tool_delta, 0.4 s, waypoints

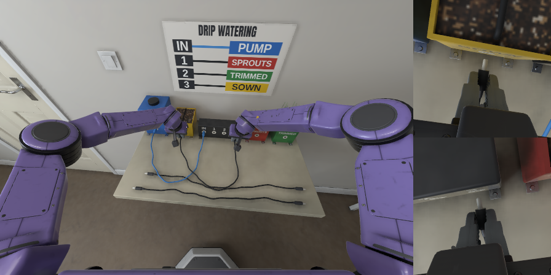R 144 589 508, -6 92 38, 99 10 -9, 13. L -132 589 532, 6 93 37, 100 -3 -9, 13. Base. Head 0 49. Camera 643, 0 75 66, 100 0 0

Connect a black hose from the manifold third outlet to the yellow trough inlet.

R504500502500500500488 L504499502500500500488 B500500500 E500500
